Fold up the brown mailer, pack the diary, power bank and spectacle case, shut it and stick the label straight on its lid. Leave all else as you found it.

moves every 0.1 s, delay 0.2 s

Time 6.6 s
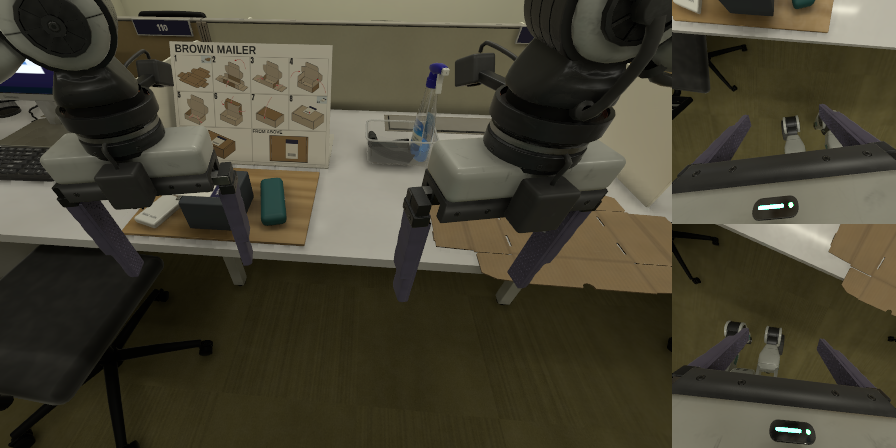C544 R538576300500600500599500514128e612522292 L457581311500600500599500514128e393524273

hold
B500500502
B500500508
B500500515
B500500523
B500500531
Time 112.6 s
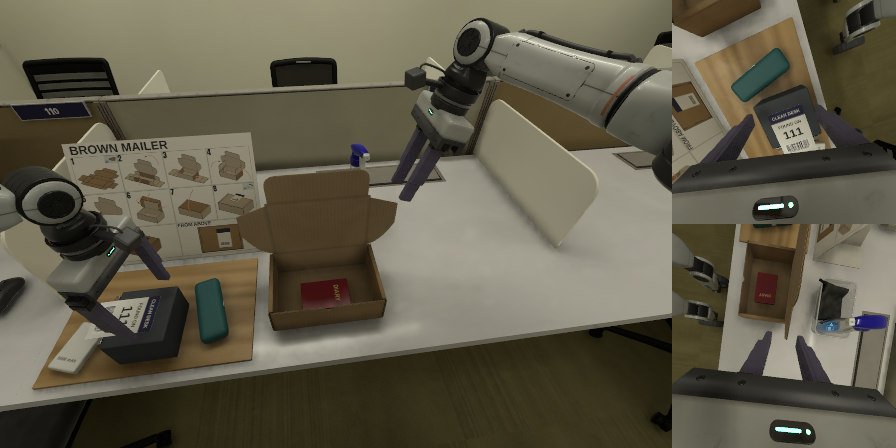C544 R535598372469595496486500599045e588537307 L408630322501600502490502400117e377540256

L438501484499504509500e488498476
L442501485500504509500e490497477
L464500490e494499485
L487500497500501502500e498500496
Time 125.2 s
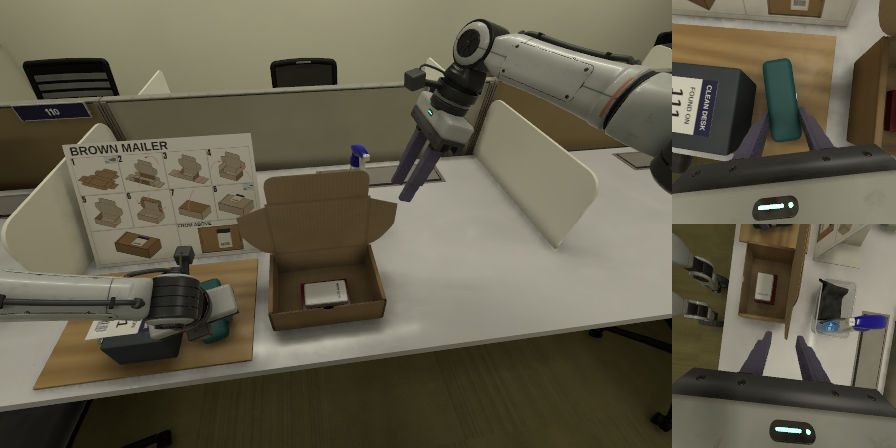C544 R535598372469595496486500599045e588537307 L438653329483591537592501540054e394548276

L500465500e492477495
Re500501500 L500462500e494476495
L500462500e494477494
L500464501500500500500e494480493
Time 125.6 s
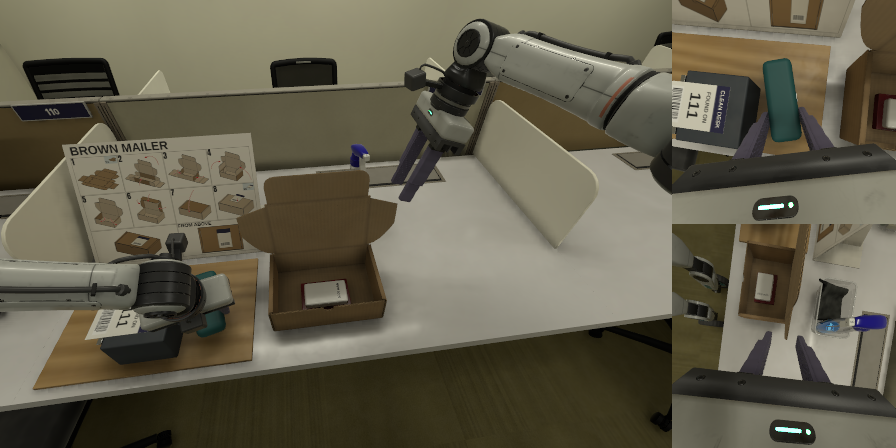C544 R535598372469595496486500599045e588537307 L438641329483591537592500540054e391539273

L500478501e497488496
L500493500
hold
L500500500
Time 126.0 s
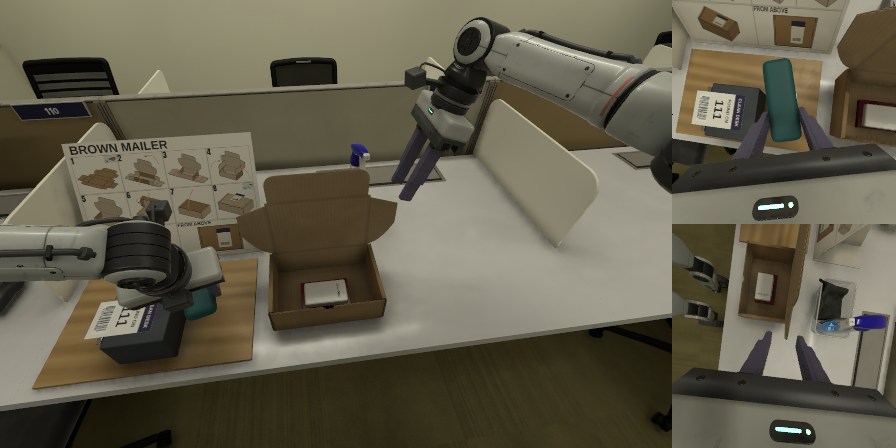C544 R535598372469595496486500599045e588537307 L438628329484591537592500540054e390534272

L503499501500503500500
L517499505500516500500
L531500509500531500500
L538500510500538500500e505496504
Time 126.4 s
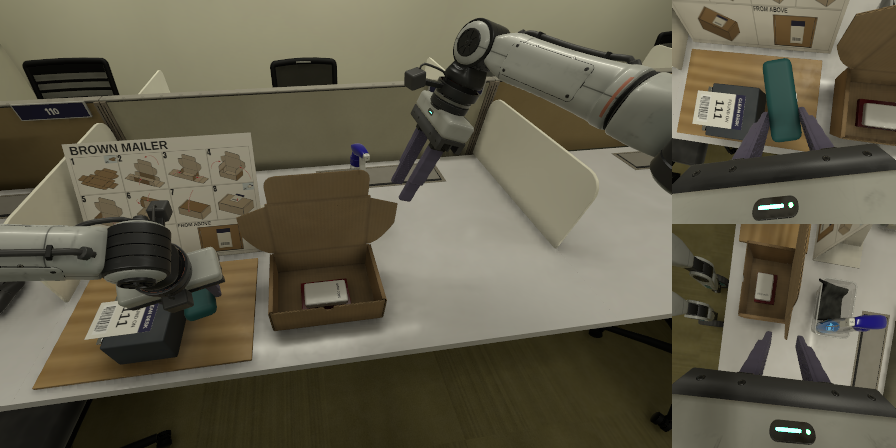C544 R535598372469595496486500599045e588537307 L439628329485592537593500536054e390534272

Re501497500 L539500510501539500500e507494505
L539499510501539499500e509494507
L538500509500539500500
L538500510500539500500
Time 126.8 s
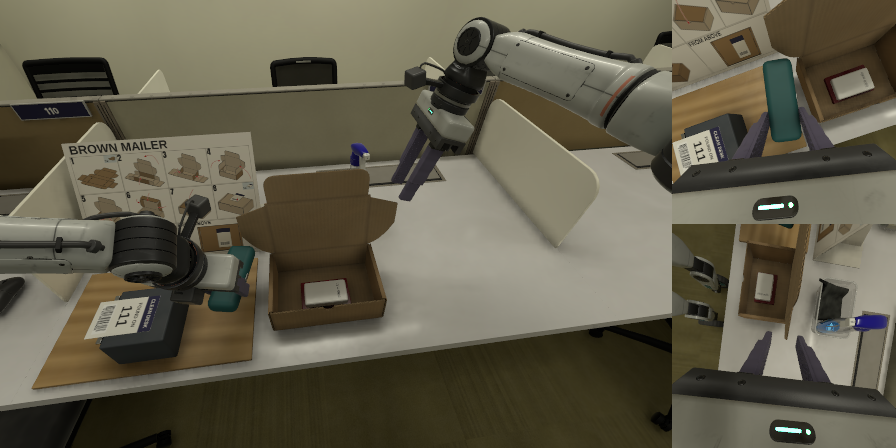C544 R535598372469595496486500599045e588536307 L455628333507591540598501480054e393531274

L539499510500539500500
L538499510500539500500
L537500510501538500500
L537502510501538499500
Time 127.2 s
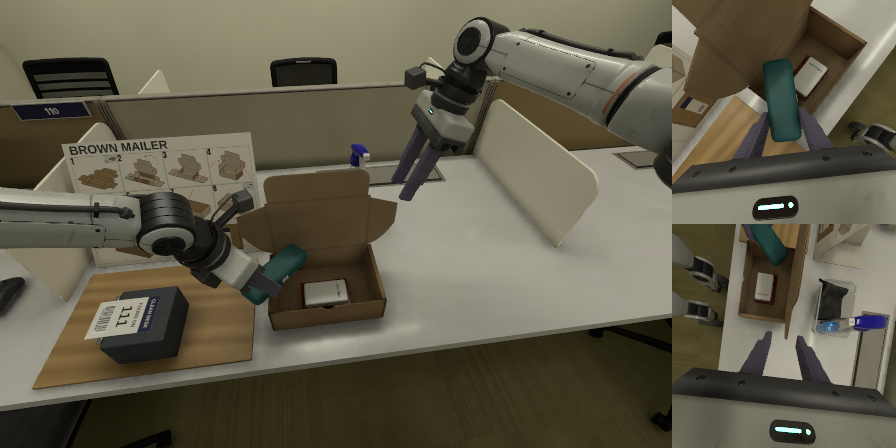C544 R535598372469595496486500599045e588536307 L472628338528592528571500429054e400533280

L536506509501537500500
L527518506501527500500
L515530504501516500500e523525509
L505531502501507500500e514520504
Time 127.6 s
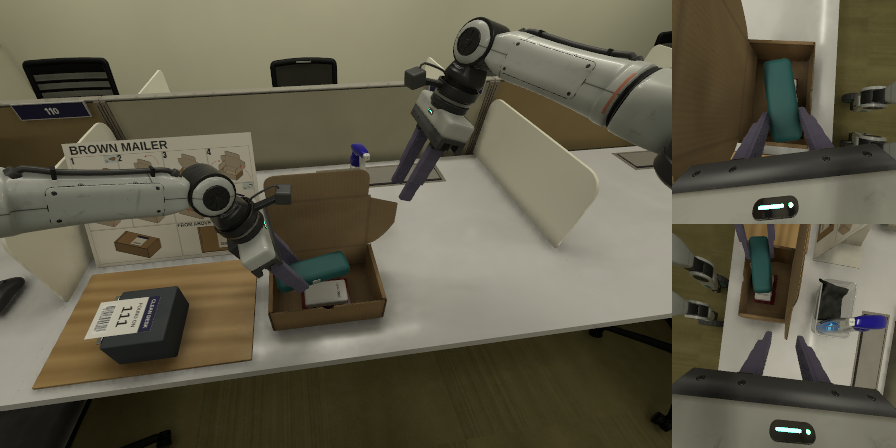C544 R535598372470595496486500599045e588536307 L488630342539592509523499403054e412544287

L501525501e507515501
L499519500e502511499
L499515500500500500514e502509499
L500508500e503505500
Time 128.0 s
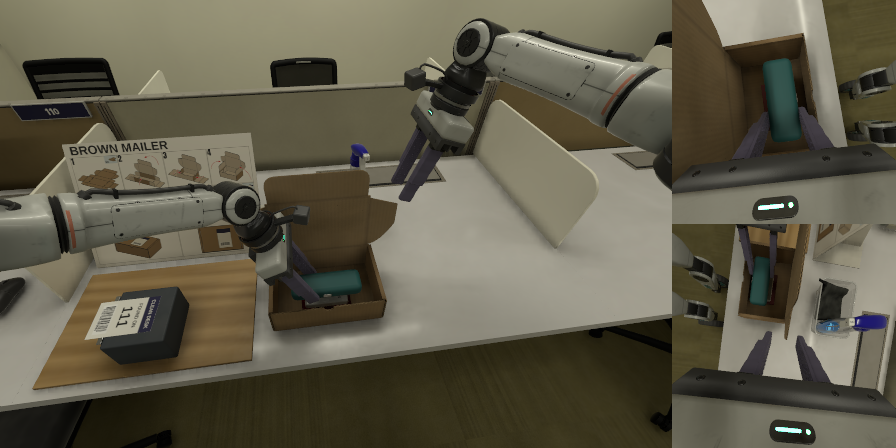C544 R535598372470595496486500599045e588536307 L490643343540592505514500401054e417552288

hold
hold
hold
hold
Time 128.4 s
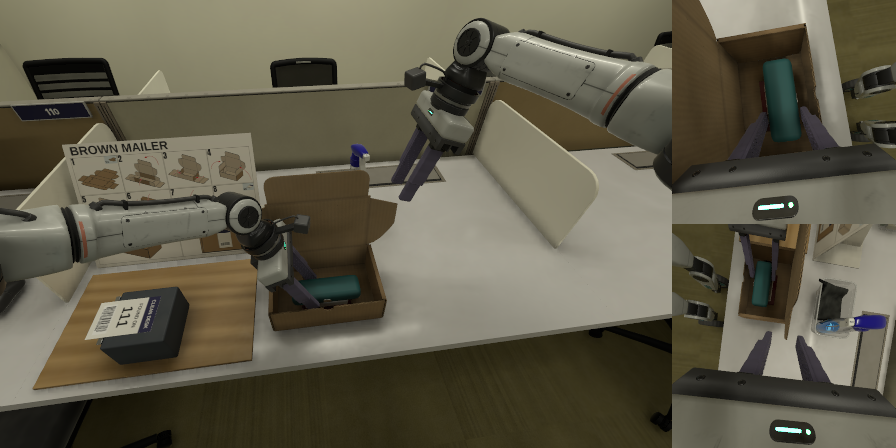C544 R535598372469595496486500599045e588536307 L490646343540592505514500401068e417554288

R495512504499500500500 L500478500
R490524507498500500500 L501455500500498499491
R488527504 L504447500499490497500e487466499
R491523501 L508450498496481495475
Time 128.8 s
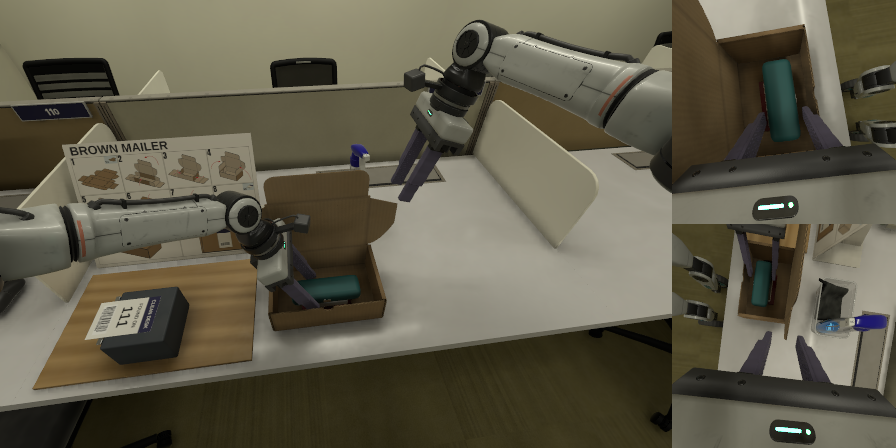C544 R533602373469595495486501599045e584539309 L490640343540591506514500401068e414548288

R494522499 L514454497495472493500
R494520499500500500460 L517457498494465490480
R495513499500500500460 L518460498493462489500e497461494
R498504500500500500460 L518461498492462489485e507453495
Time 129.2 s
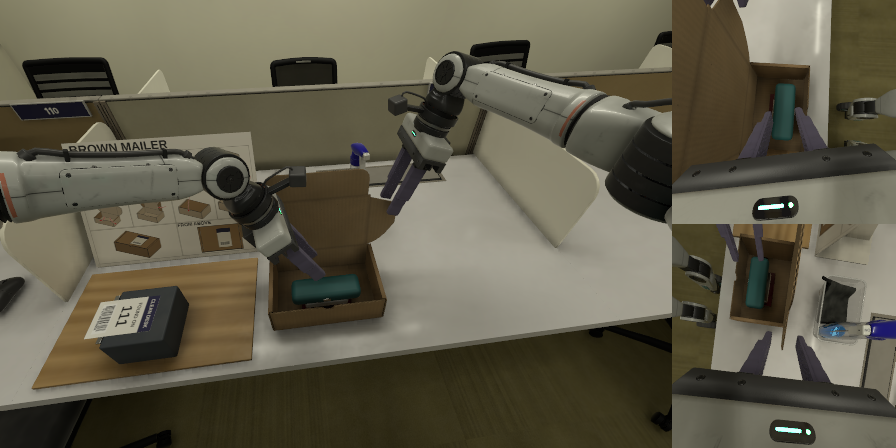C544 R530612373470595494486502599045e581544309 L495618342544588516546493411034e409533286

L519461498492463490500e515451495
L518462499493464490488e520455494
R500500500500500500471 L519461507493464488500e522461494
R500500500501500500500 L520460515492464486500e524470495
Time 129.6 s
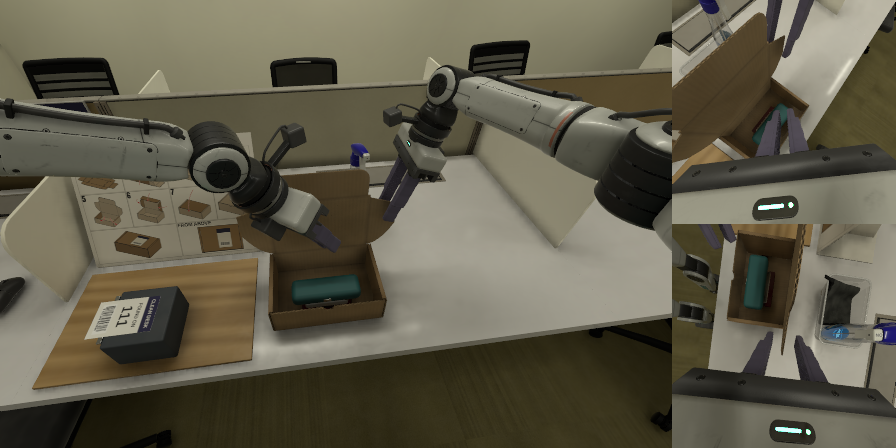C544 R529614373470595494486502599018e580545309 L503601342544584532583475450003e415513283

R501500497505500501500 L520463526493469485500
R502501492510500501500 L519469534495477485500
R502502489513500502500e545496484 L516481538496484487500
R502502488514500502500e542494482 L511494538497489489500
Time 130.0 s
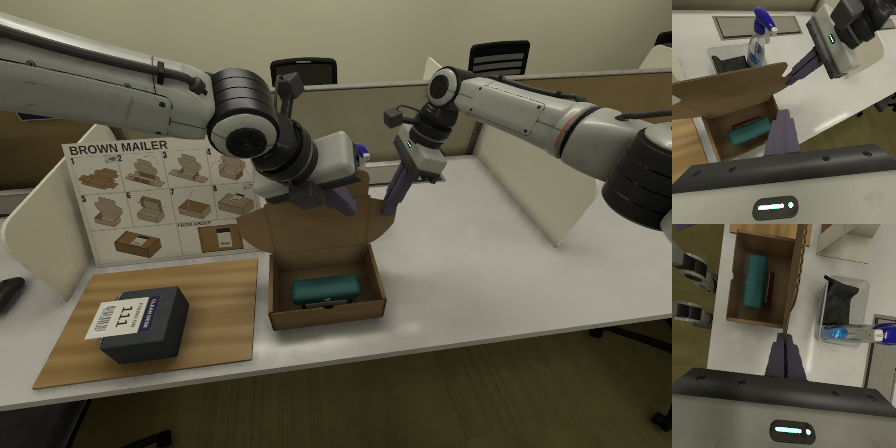C544 R529614372469595499486497599002e589544307 L511585350542579545589455497000e424505283

R502502490510500502500e529497486 L506510533499493493500
R501501495504500501500 L501524525500497497500
L499522515
L498512506
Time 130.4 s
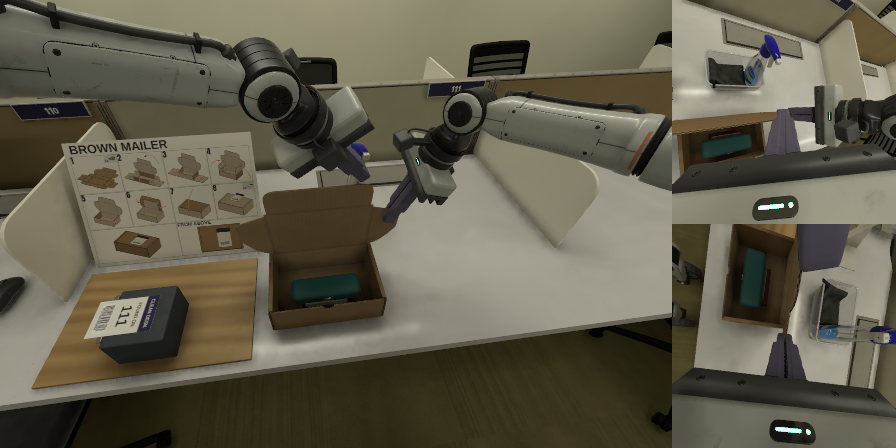C544 R530614368466593515487479597002e602542301 L515584365545575548582444512000e428514288

hold
hold
hold
hold
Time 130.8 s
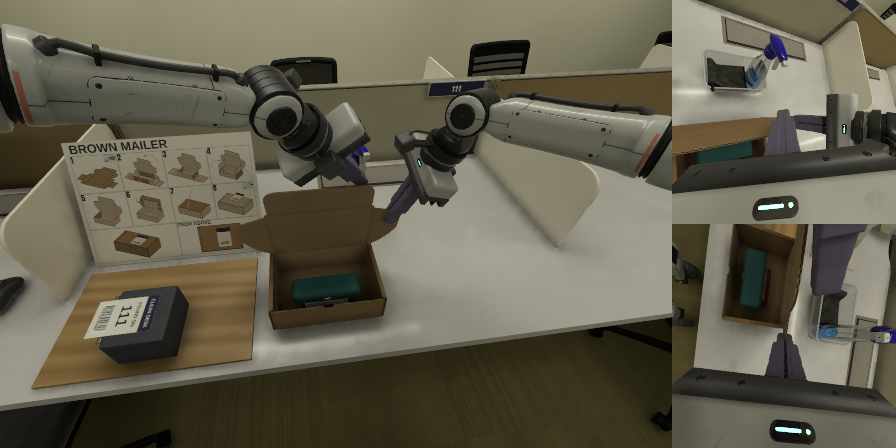C544 R530614368467593515486480597002e601542301 L515589367545575549581443512000e428516289

L502503487e501488497
L504506475e501480494
L504510471e503480493
L505515471e503488495
